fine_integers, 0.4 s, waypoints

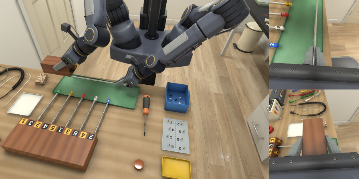R 410 -382 177, -7 -77 -64, -100 10 -1, 60. L 355 -152 37, -10 -72 -68, -99 13 0, 7. Camera 980 -55 639, -70 -2 -71, -8 100 5
40955,-38171,17652,16022,-17712,7582,5979,35490,-15221,3724,16022,-18327,6973,713

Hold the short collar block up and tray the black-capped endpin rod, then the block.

40228,-38541,16948,15625,-17926,7371,4989,35497,-15159,2248,15947,-18331,7000,0
